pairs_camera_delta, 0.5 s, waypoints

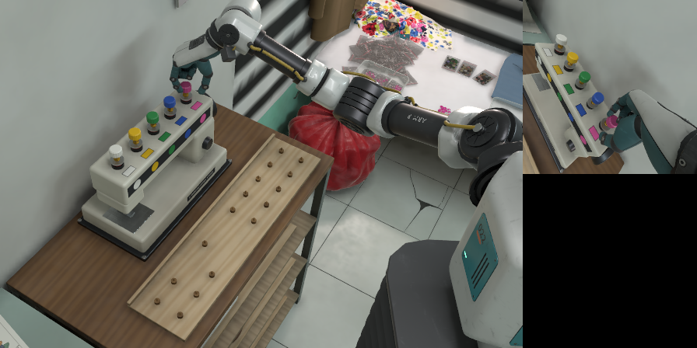R -161 -196 1417, -8 67 74, -100 -8 -3, 19, tips 15 24 124, 16 71 125, 7 44 75, -9 40 65, -21 39 60. Base. Camera 1207, 7 -66 -75

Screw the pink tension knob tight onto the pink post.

position x=+20 y=-17 z=+16 rotation rx=+0.4 ry=+0.1 rz=+0.2 grip=-1 thumb thumb_x=+0 thumb_y=-1 thumb_z=+0 index index_x=-2 index_y=-2 index_z=+0 middle middle_x=+0 middle_y=-1 middle_z=+0 ring ring_x=+0 ring_y=+0 ring_z=-1 little little_x=-1 little_y=+0 little_z=+0 | base forward=+0 left=+0 turn_left=-0.1
